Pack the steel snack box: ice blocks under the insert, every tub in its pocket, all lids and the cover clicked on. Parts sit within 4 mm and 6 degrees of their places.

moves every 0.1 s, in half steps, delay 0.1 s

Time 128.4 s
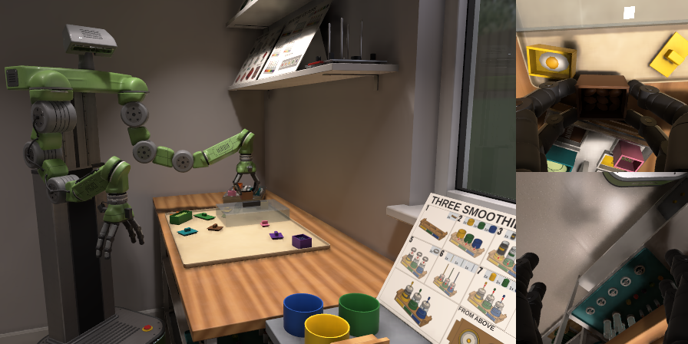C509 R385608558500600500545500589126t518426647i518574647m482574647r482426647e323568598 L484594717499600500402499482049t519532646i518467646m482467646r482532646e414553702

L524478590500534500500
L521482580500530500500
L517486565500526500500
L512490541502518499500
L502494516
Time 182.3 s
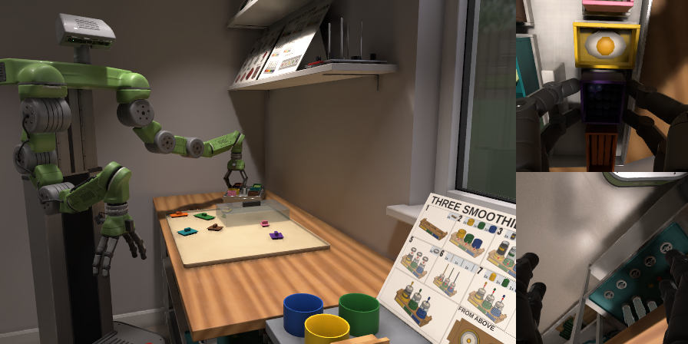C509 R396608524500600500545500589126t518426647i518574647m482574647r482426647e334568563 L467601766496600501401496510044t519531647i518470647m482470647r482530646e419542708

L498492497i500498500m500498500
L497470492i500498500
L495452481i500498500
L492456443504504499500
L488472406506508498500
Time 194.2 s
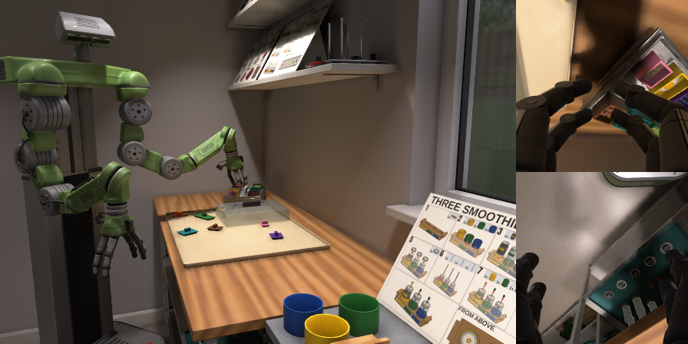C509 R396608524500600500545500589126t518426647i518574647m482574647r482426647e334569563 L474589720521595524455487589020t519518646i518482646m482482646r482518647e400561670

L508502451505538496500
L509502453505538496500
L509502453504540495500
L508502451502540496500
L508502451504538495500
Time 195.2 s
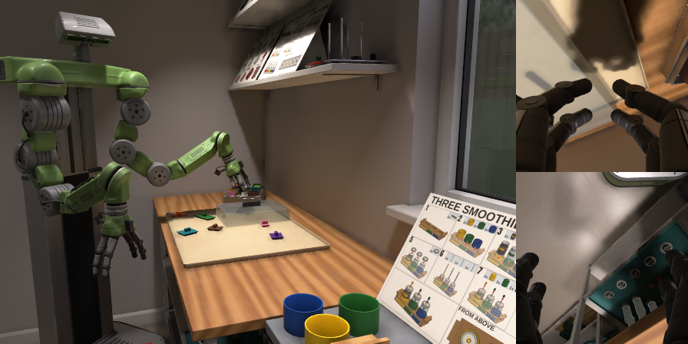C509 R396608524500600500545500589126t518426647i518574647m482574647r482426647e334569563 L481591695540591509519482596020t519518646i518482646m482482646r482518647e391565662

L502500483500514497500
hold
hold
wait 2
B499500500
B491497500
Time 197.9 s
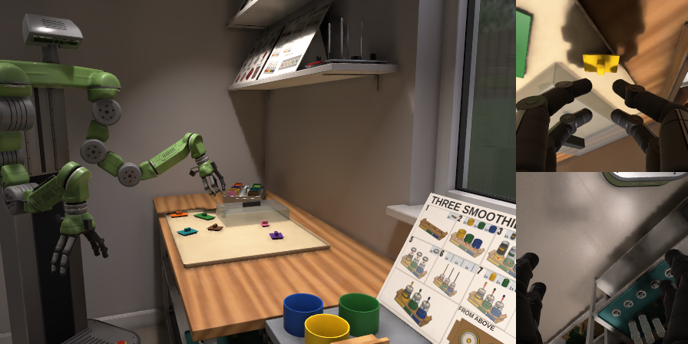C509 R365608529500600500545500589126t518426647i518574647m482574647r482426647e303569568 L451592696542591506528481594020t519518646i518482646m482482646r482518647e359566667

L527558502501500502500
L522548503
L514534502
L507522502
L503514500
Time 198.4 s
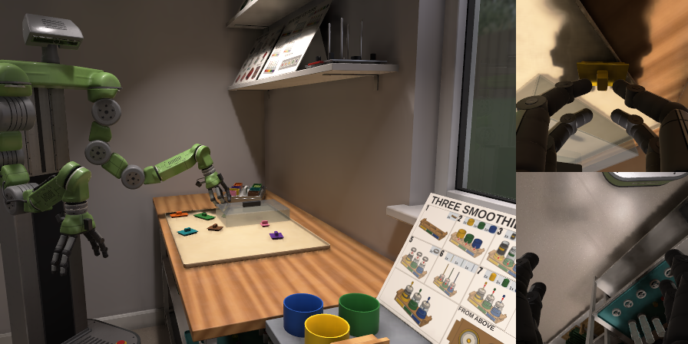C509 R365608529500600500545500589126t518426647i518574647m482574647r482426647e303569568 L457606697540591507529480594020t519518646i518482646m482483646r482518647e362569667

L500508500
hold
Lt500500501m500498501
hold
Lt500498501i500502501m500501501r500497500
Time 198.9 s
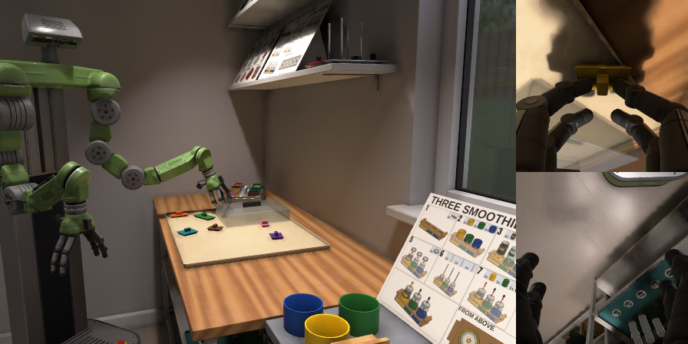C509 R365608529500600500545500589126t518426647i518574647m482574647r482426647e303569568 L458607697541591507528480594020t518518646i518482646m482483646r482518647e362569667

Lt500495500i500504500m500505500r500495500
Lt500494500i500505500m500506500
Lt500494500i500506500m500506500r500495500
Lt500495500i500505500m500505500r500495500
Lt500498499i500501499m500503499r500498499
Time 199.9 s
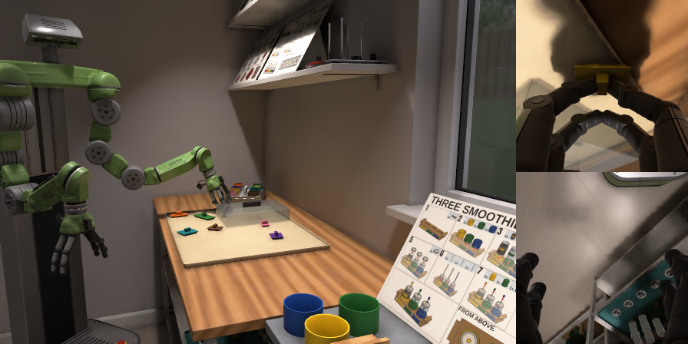C509 R365608529500600500545500589126t518426647i518574647m482574647r482426647e303569568 L458608697541591507528480594007t518511646i518488645m482495644r482506644e362569667

L498474504500496500500t500484492
L500452510499492498500t500486494i500519492m500514493r500486494
L501446522496482498500t500491497i500512496m500507497r500493498
L504452535496470498500t500493497i500509496m500504498r500496498
L503464540496464498500t500493497i500510496m500505498
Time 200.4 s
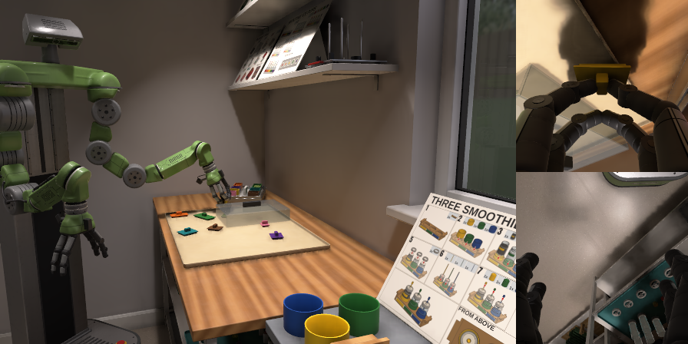C509 R365608529500600500545500589126t518426647i518574647m482574647r482426647e303569568 L458600699541591509522481596007t519511646i518488646m482495644r482506644e364567668

L505474542498464497500
L505480542498464497500r500495498
L503484540498464497500
L503484540498464497500
L503486540498462497500
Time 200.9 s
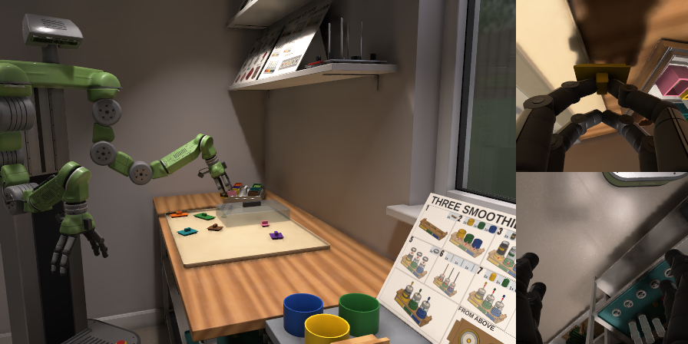C509 R365608529500600500545500589126t518426647i518574647m482574647r482426647e303569568 L460593711538590519489484598007t519511646i518488646m482494644r482507644e369565671

L505488542498462497500
L505488542499464496500
L505488539499464496500
L505488539499464496500
L503488540499464496500
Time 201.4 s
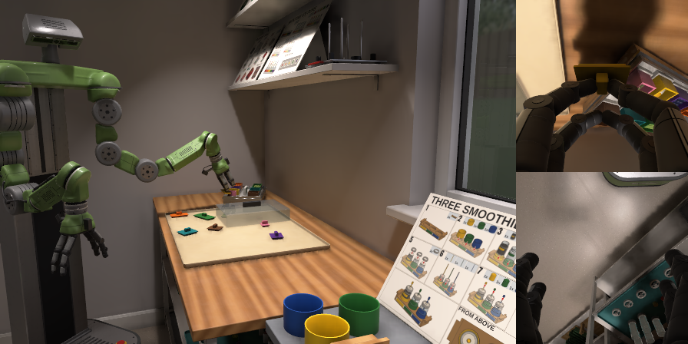C509 R365608529500600500545500589126t518426647i518574647m482574647r482426647e303569568 L462590723532590530453487587007t519511646i518488646m482494644r482507644e377562676

L503488540499464496500
L503490540501464494500
L505490542501464494500
L503490540501464494500
L505488539501464494500
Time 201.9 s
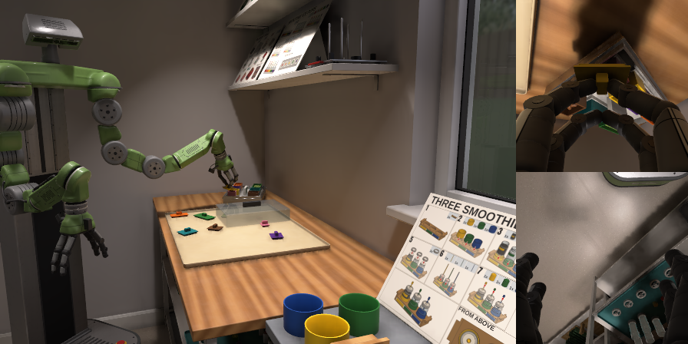C509 R365608529500600500545500589126t518426647i518574647m482574647r482426647e303569568 L463588733525589538428490569007t519511646i518488646m482494644r482507644e382559679

L505492539501464494500i501510496
L506490541501464494500i501510496
L503492540502464496500i501510496
L503490540502464496500t500492496i501511495m500507497r500494497
L503490540504464495500t500490496i501514494m500509496r500491496
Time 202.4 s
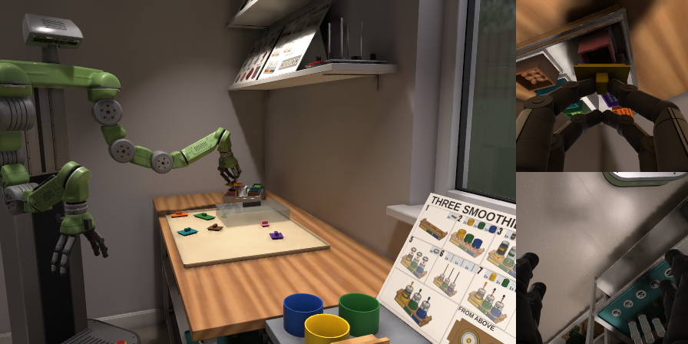C509 R365608529500600500545500589126t518426647i518574647m482574647r482426647e303569568 L464586745514588545409493541007t519511646i518488646m482494644r482507644e390555684

L505490539504464495500t500492497i501511496m500506497r500494498
L503492533502470496500i501511496m500506497
L502492526502478496500t500490496i501514495m500509496r500491497
L500494513502488499500t500492496i501511495m500506497r500493497
Lt500493497i501510496m500505498r500495498
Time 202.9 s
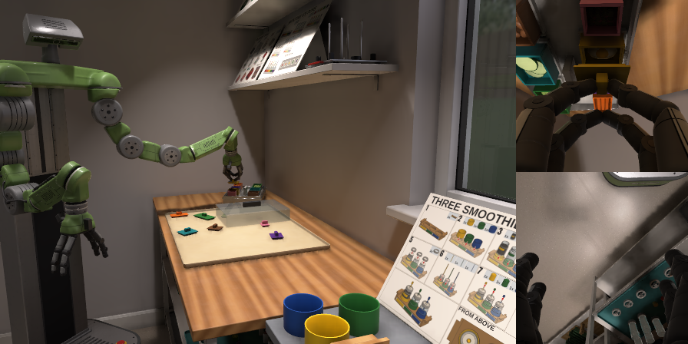C509 R365608529500600500545500589126t518426647i518574647m482574647r482426647e303569568 L466585755503587550401496513007t519511647i518488646m482495644r482507644e397548689

Li501510496
L497498500i501510496
L497500500500500497500i501510496
L496506495495500494500
L494510489491502492500
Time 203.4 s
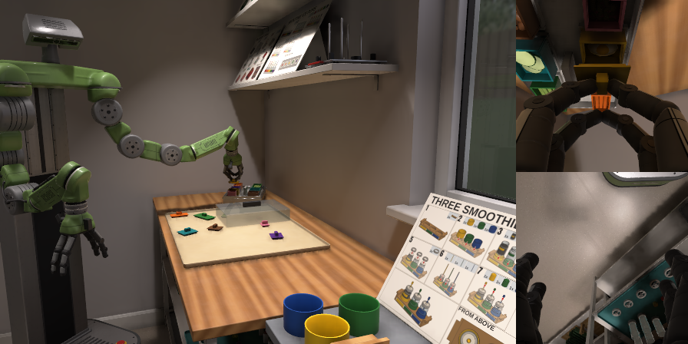C509 R365608529500600500545500589126t518426647i518574647m482574647r482426647e303569568 L466585755503587550401497511007t519511646i518488646m482494645r482506645e397548689

L495516494491502492500
L496522501492502493500
L498520504
L498514504i501510496
L498514504i501510496
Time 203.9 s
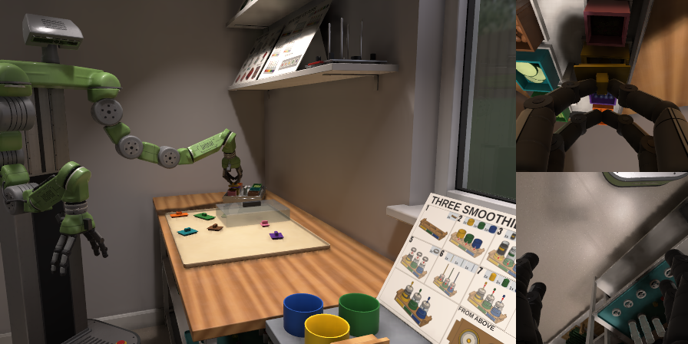C509 R365608529500600500545500589126t518426647i518574647m482574647r482426647e303569568 L465590754508589544401503512007t519511646i518488646m482494645r482506645e395551690

L497514502i501510496
L492508503i501510496
L489502506501500502500i501510496
L494502502512500506500i502510496
L500504493523500510500i502510496
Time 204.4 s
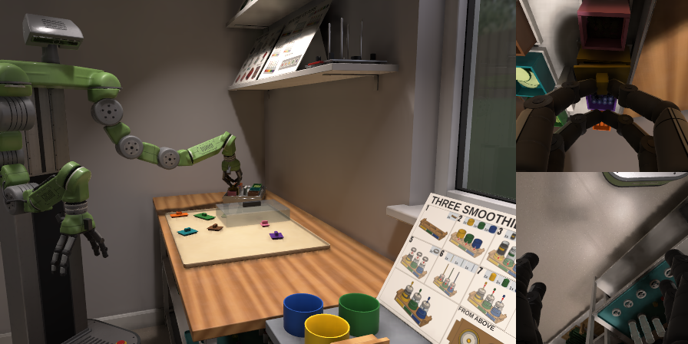C509 R365608529500600500545500589126t518426647i518574647m482574647r482426647e303569568 L464593756507589545401502512007t519511646i518488646m482494645r482506645e394552689

L503504490520500510500t500492497i502511496m500507497r500494497
L502504493511500504500i502510496m500506497r500495497
L500512497i502510496r500495498
L496522498i502511495r500494497
L497518500t500490495i502513494m500509495r500491496
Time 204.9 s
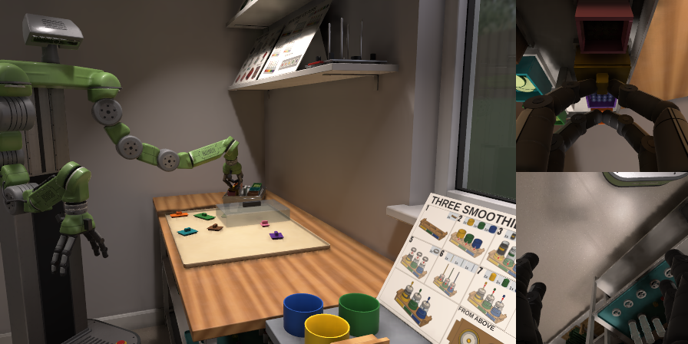C509 R365608529500600500545500589126t518426647i518574647m482574647r482426647e303569568 L465595755503583555401495512007t518512647i518488646m482494644r482507644e395553686

L497518500t500488494i502515493m500511494r500489494
L497516500t500486493i502517492m500513493r500487493
Lt500484493i502519491m500515492r500485492
Lt500488495i501515494m500512494r500488494
L497510500t500496498i500505498m500504498r500496498
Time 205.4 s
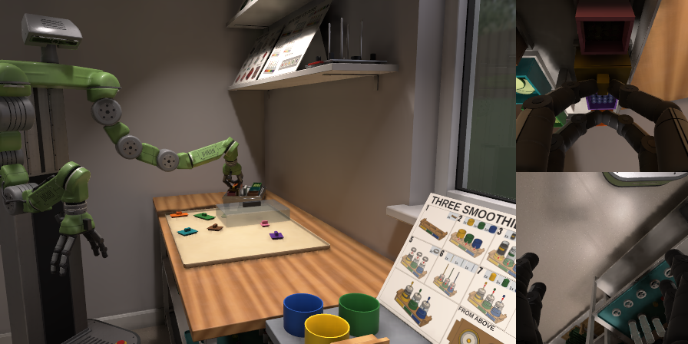C509 R365608529500600500545500589126t518426647i518574647m482574647r482426647e303569568 L465595755503583556401496512006t518512646i518489645m482495644r482506644e395554686

L497506500t500501500i500499500m500499500r500501500
L497504500t500502500i500498500m500499500r500502500
L497500500t500502500i500497500m500498500r500502500
L497498500t500503500i500497501m500498500r500502500
L496492498t500504500i500495501m500497500r500503500
L495472494500502500500i500495501m500497500
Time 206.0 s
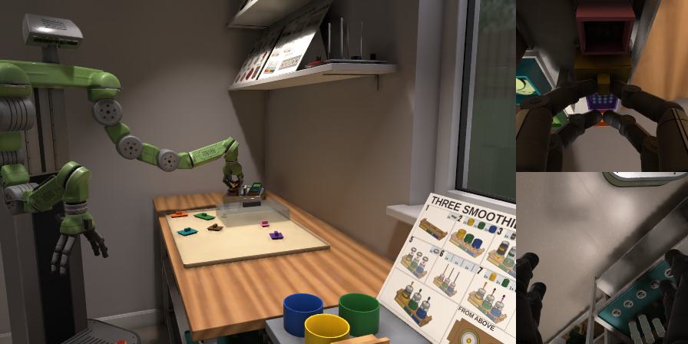C509 R365608529500600500545500589126t518426647i518574647m482574647r482426647e303569568 L465595755503583555401495512011t518514646i518488644m482493644r482509644e395554686

L492454483i500495501
L483458452497508500500i500498501m500495501r500504501
L474476417496512501500m500494502r500505502
L469490400496514501500m500494502r500505502
Re502502499 L468496396496514501500m500495502r500504502e452524451
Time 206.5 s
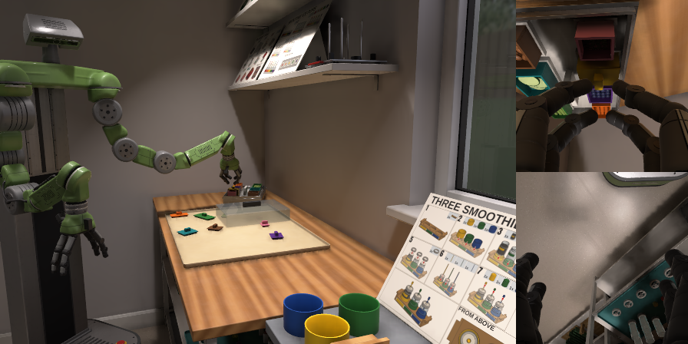C509 R365608529500600500545500589126t518426647i518574647m482574647r482426647e303569568 L462587742507584553402496519019t518518646i518482646m482486645r482514645e388558679

L468502396494514502500t501500501m500497501r500503501
L469504398494514502500
L469504398494514502500i500499500m500499500
L469502398494514502500
L469502398494514502500
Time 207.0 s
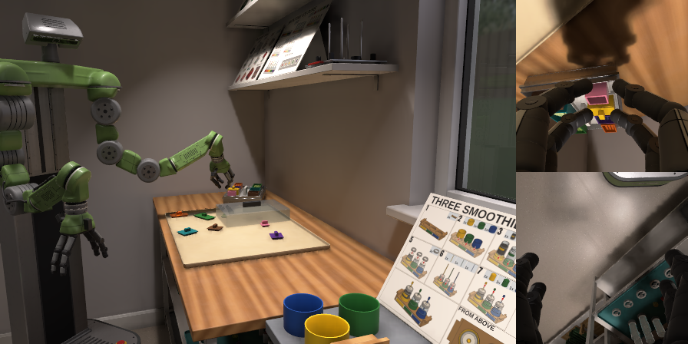C509 R365608529500600500545500589126t518426647i518574647m482574647r482426647e303569568 L454588715514587548406497533020t519518647i518482646m482482647r482518647e375563667

L469504398494514502500
L468504396494516502500
L468504396494516502500
L469502398494514502500
L469504398494514502500
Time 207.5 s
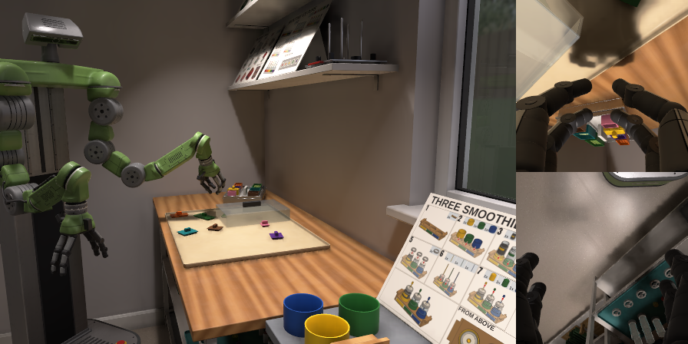C509 R365608529500600500545500589126t518426647i518574647m482574647r482426647e303569568 L446589687519589542411498546020t519518647i518482646m482482647r482518647e364566660

L469504398492514503500
L469504398492516503500
L469504398494516502500
L469504398494514502500
L470502399494514502500
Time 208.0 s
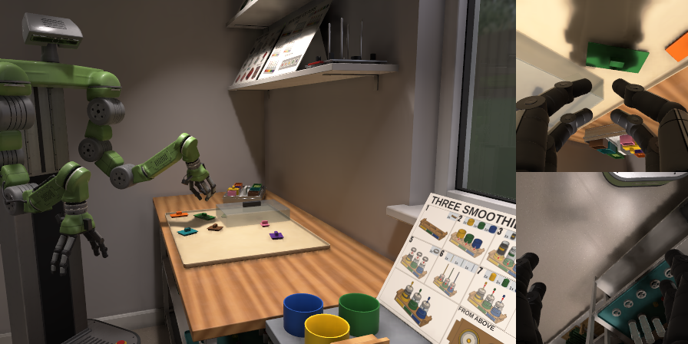C509 R365608529500600500545500589126t518426647i518574647m482574647r482426647e303569568 L439590663523590536418498557020t519518647i518482646m482482647r482518647e357566656

L470504399494516505500
L469504398494516505500
L469502398494516502500
L469502398494514502500
L470504399494514505500
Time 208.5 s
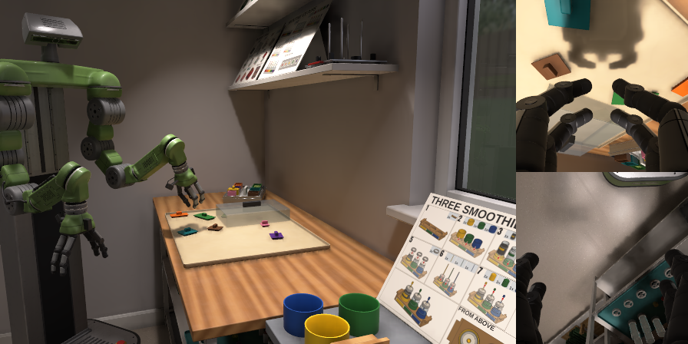C509 R365608529500600500545500589126t518426647i518574647m482574647r482426647e303569568 L432590635525592529426499567020t519518647i518482646m482482647r482518647e355565652

L475502416495512504500
L480500435496510501500
L488500464496506501500
hold
hold
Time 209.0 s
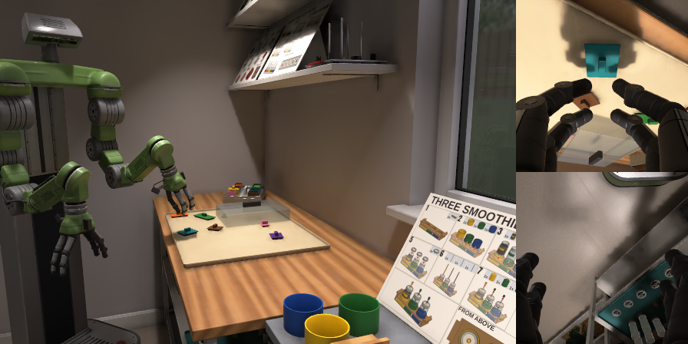C509 R365608529500600500545500589126t518426647i518574647m482574647r482426647e303569568 L426591615526594524433500574020t519518647i518482646m482482647r482518647e357564647

L498500501
L498504501
L505518506
L510538513e499516506
L515554516498500501500
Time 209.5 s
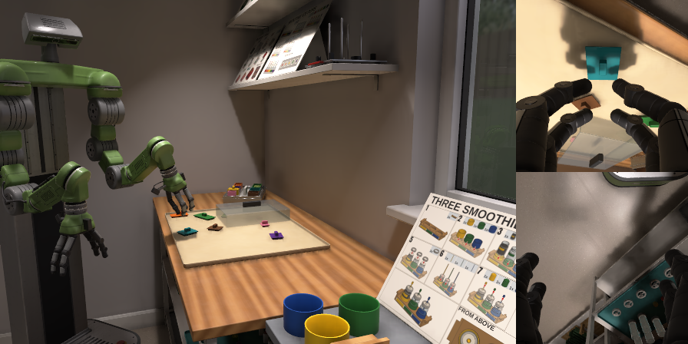C509 R365608529500600500545500589126t518426647i518574647m482574647r482426647e303569568 L427593616526594523433500574020t519518647i518482646m482482647r482518647e357565647

L516562518
L514552515500500500500
L509538511
L505524509
L502514506
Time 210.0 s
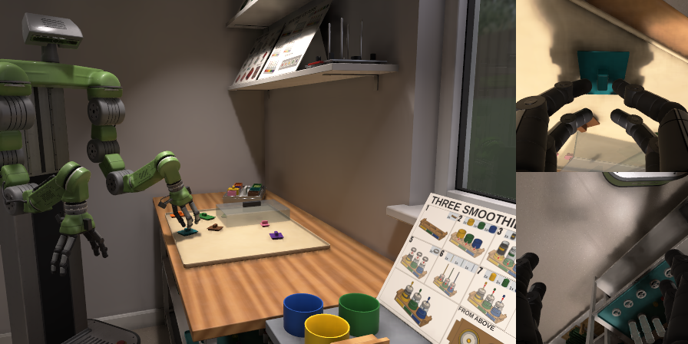C509 R365608529500600500545500589126t518426647i518574647m482574647r482426647e303569568 L430607619525594523433499574020t519518647i518482646m482482647r482518647e356571649

L501506502
hold
L498500501
Lt499501500
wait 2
L500500503
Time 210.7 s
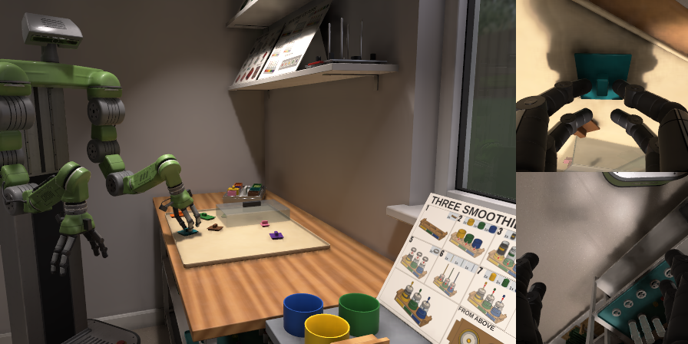C509 R365608529500600500545500589126t518426647i518574647m482574647r482426647e303569568 L431609620525594523433500574020t518518647i518482646m482482647r482518647e356572649

L501502504
hold
Lt501501500i500500501
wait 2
Lt500495500i500504500m500505500r500495500
Lt500495500i500505500
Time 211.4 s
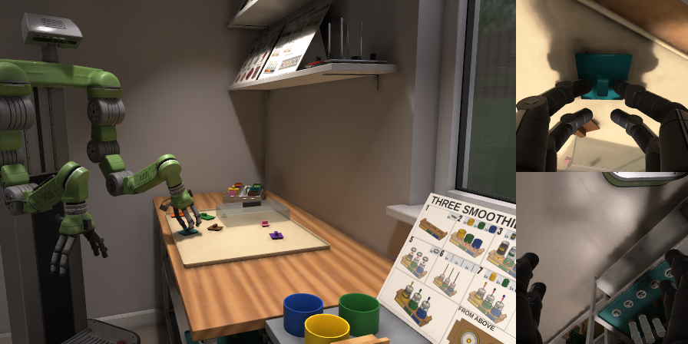C509 R365608529500600500545500589126t518426647i518574647m482574647r482426647e303569568 L431609620525594523433500574020t519519646i518482646m482482647r482518647e356572650

Lm500505500r500495500
Lt500495500i500505500m500505500r500495500
Lt500495500i500505500r500496500
Lt500499499i500501499m500502499r500499499
L498502501t500494497i500509496m500509496r500491496
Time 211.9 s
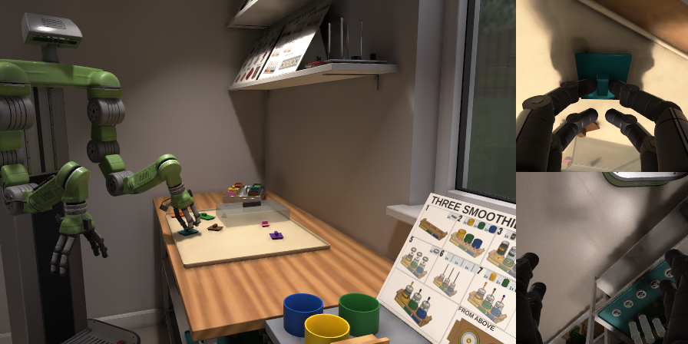C509 R365608529500600500545500589126t518426647i518574647m482574647r482426647e303569568 L431609620525594523433500574010t518513647i518487647m482489647r482511647e356572650

Lt500488494i500518491m500517491r500483491
Lt500484493i500523489m500521489r500479489
Lt500487494i500520491m500515492r500485492
Lt500486493i500522489m500517491r500483491
L498498501t500488494i500518491m500513493r500486493
L499484506t500493497i500511496m500507497r500493497
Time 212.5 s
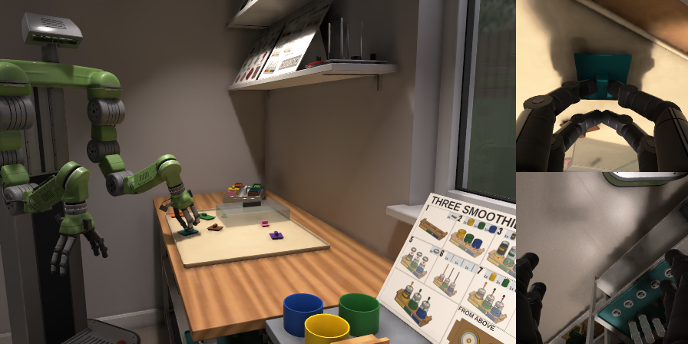C509 R365608529500600500545500589126t518426647i518574647m482574647r482426647e303569568 L431609620525594523433500574006t518511646i518489645m482495644r482505644e356572650

L501458512500498500500t500495498i500508497m500504498r500496498
L506442534500494500500
L510442565500490500500t500494497i500510496m500506497r500494497
L515454592500488500500t500492496i500513495m500509496r500491496
L519470604501486502500t500490496i500515494m500511495r500489495
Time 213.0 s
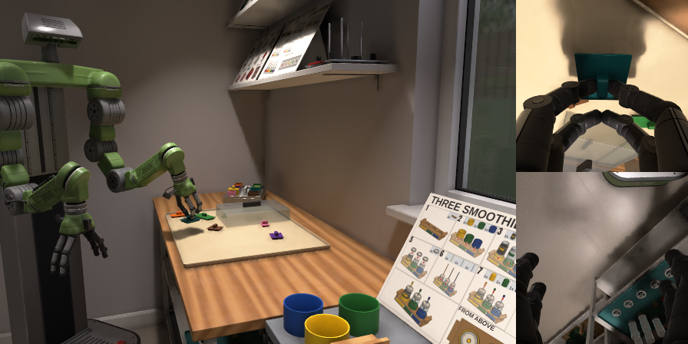C509 R365608529500600500545500589126t518426647i518574647m482574647r482426647e303569568 L433598630524594523429500571007t518512646i518488646m482494644r482506644e357569651

L520482608503484500500t500488495i500517492m500513494r500487494
L521486610503484500500t500486494i500519491m500515492r500485492
L520488611503484500500t500485493i500521489m500517491r500483491
L520486611503484500500
L520486611502484499500t500485493i500522489m500518491r500482491e519492515
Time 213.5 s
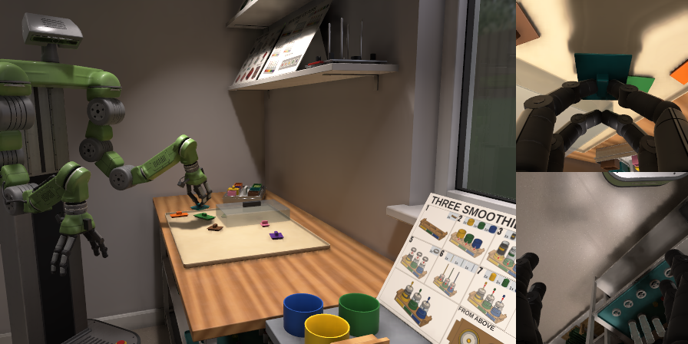C509 R365608529500600500545500589126t518426647i518574647m482574647r482426647e303569568 L438593659519594527420499560006t518511646i518489646m482495644r482505644e358567656

L521486610502484499500e523490517
L520488608503484500500e530490520
L519488609503484500500e534492522
L520488611503484500500e538492529
L521488610502484499500e540488532
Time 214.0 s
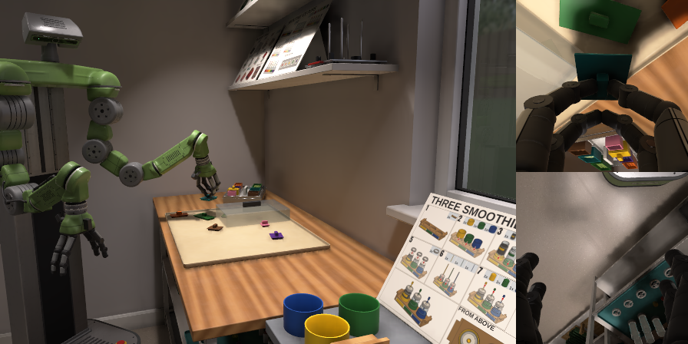C509 R365608529500600500545500589126t518426647i518574647m482574647r482426647e303569568 L444590691514594530412498547006t518511646i518489645m482495644r482505644e367564663

L521488610502484499500
L519488609503486500500
L519486609503486500500
L520486608502484499500
L520488608502484499500
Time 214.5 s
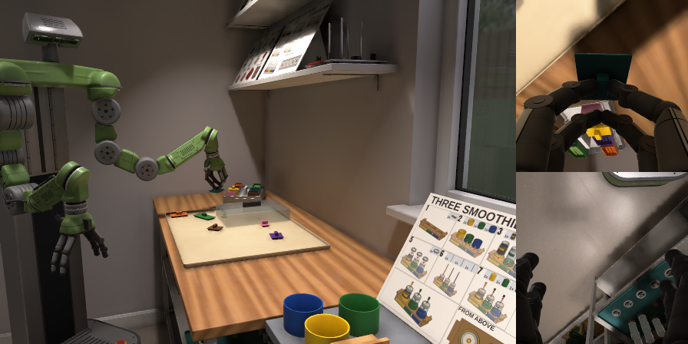C509 R365608529500600500545500589126t518426647i518574647m482574647r482426647e303569568 L449587717510594532406498535006t518511646i518489645m482495644r482505644e376561672

L520488611502484499500
L520486611502484499500
L520488608502486499500
L520490608504486499500
L520494608504484499500
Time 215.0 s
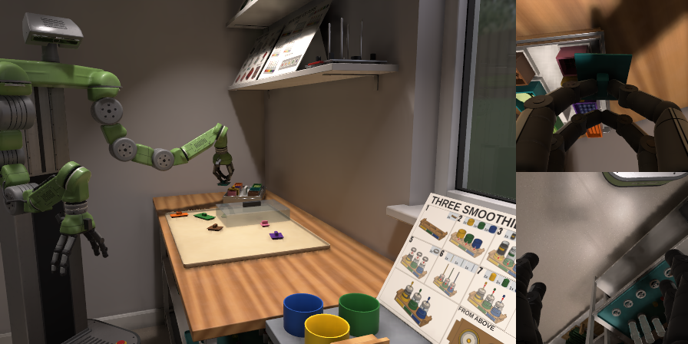C509 R365608529500600500545500589126t518426647i518574647m482574647r482426647e303569568 L455585747504594533402497521006t518511646i518489645m482495644r482505644e389553687

L517498598502486499500
L514502580500490497500
L509502554503494498500
L503500523503496498500
hold
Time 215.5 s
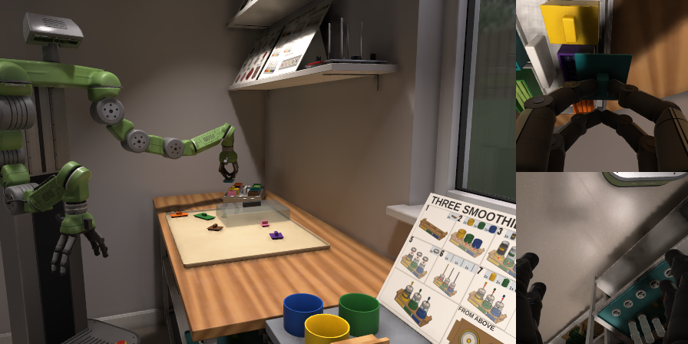C509 R365608529500600500545500589126t518426647i518574647m482574647r482426647e303569568 L459586768500594535401496511006t518511646i518489645m482495644r482505644e397541701

L500496497t500487494i500518491m500514492r500486492
Lt500492497i500511496m500508497r500493497
Lt500494498i500509497m500505498r500495498
hold
Lt500493497
L496496498
hold
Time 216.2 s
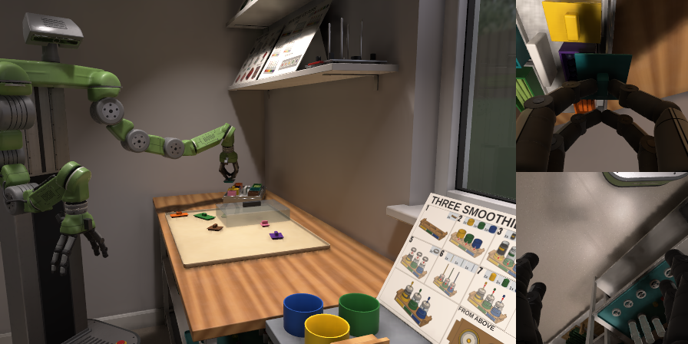C509 R365608529500600500545500589126t518426647i518574647m482574647r482426647e303569568 L459586768501594535401497511007t518512646i518488646m482494645r482506645e397541701

hold
hold
B503501500
B513503500
B526506499
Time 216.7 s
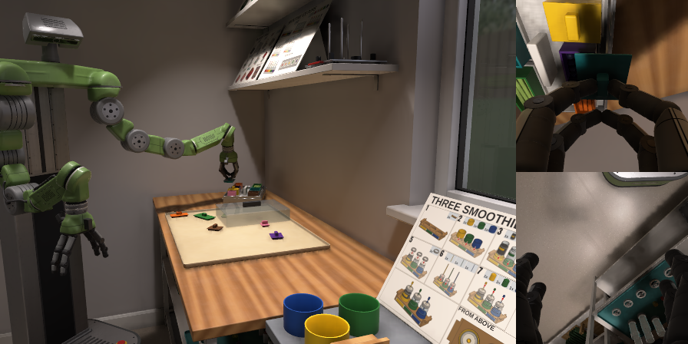C509 R365608529500600500545500589126t518426647i518574647m482574647r482426647e303569568 L459586768501594535401497511007t518512646i518488646m482494645r482506645e398542701

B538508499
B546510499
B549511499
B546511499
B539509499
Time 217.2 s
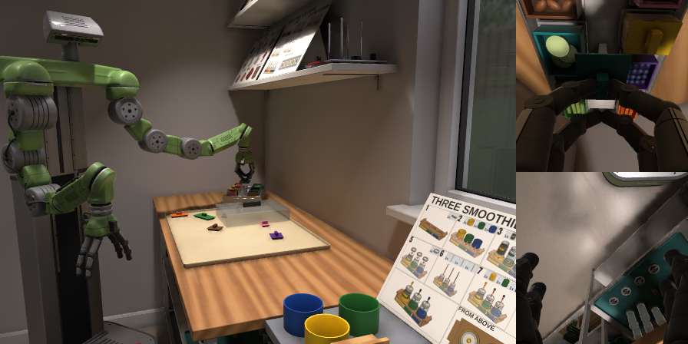C509 R388608523500600500545500589126t518426647i518574647m482574647r482426647e323569563 L483586761501594535401496511007t518512646i518488646m482494645r482506645e418541695

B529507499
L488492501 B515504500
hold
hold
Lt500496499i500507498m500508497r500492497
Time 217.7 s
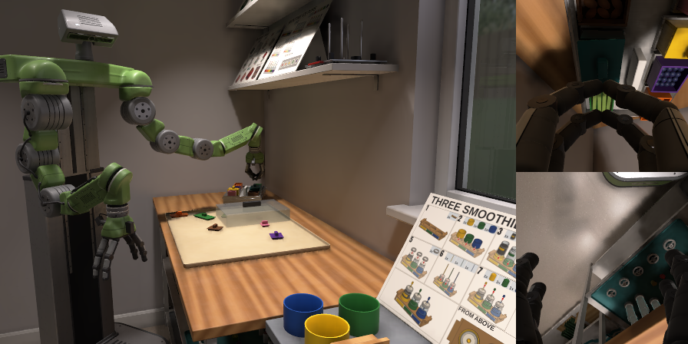C509 R397608521500600500546500589126t518426647i518574647m482574647r482426647e335569560 L493586759501594535401497511000t518507644i518494644m482494645r482506645e430542692

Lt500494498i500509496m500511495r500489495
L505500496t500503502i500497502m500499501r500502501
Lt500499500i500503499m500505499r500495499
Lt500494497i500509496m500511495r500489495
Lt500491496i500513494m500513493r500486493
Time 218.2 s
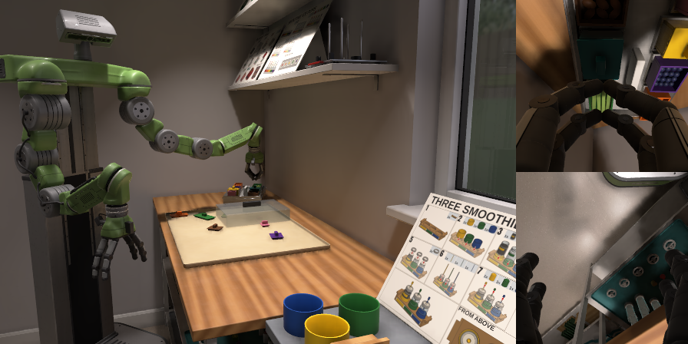C509 R398608520500600500546500589126t518426647i518574647m482574647r482426647e336569560 L493586759501594535401497511000t518508645i518494645m482494645r482507645e431541692

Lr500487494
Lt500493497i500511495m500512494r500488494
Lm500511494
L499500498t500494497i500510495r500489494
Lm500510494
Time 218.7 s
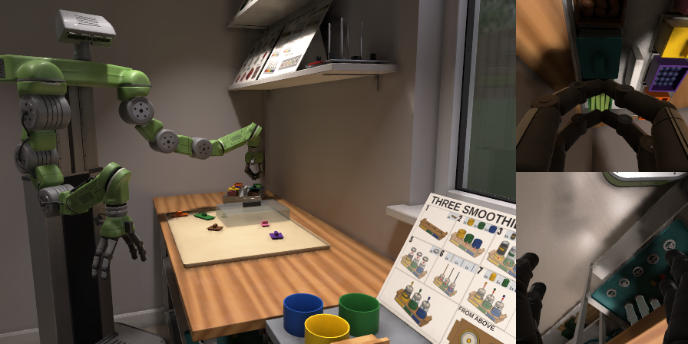C509 R397608521500600500546500589126t518426647i518574647m482574647r482426647e336569560 L492586759501594535401497511000t518507645i518495644m482495645r482506645e430541692

Lr500490494
Lt500494497i500509495
Lt500495497m500510495
Lm500509495r500491495
Li500508495
Lt500495497m500508495
Lt500496497i500506496m500507496r500493496
L499500498497500500500t500503499i500498499m500499499r500501499
L499504496494498499500t500511502i500488503m500488502r500512502
L499506496493498500500t500514503i500483504m500483503r500517503
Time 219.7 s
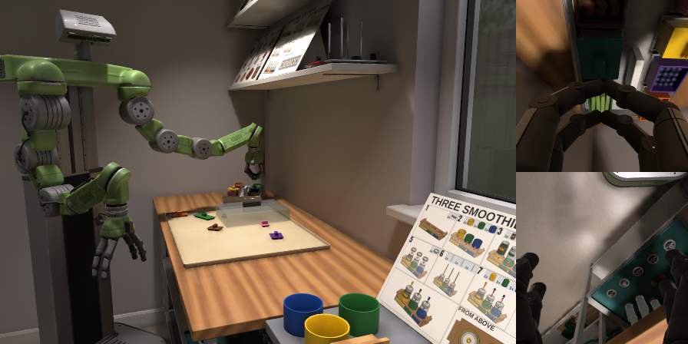C509 R397608521500600500546500589126t518426647i518574647m482574647r482426647e336569560 L493586759501594534401497511000t518508644i518495643m482494643r482506643e431541692

L499508498493498500500t500510502m500486503r500514503
L499510498493498500500t500504501i500492502m500493502r500507502
L499516498493498500500i500498500m500499500
L500526503496498501500t500499500m500501500r500499500
L498530507497498500500i500501500m500502500
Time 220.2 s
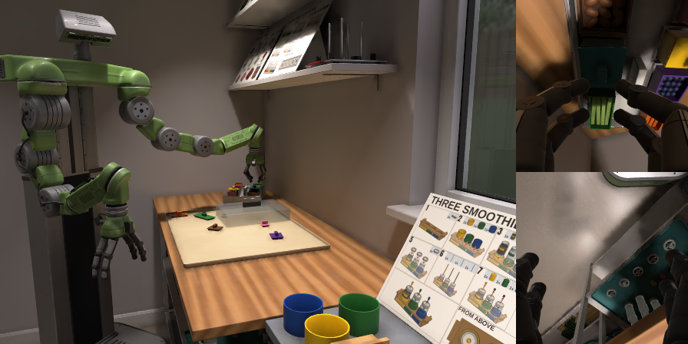C509 R397608521500600500546500589126t518426647i518574647m482574647r482426647e336569560 L493589758500596528401497509025t518521646i518479647m482478647r482521647e432539695

L496524505t500499500i500501500r500498500
L497514502t500499500
L498504501i500501500m500501500
Lt500499500r500499500
Li500501500m500501500
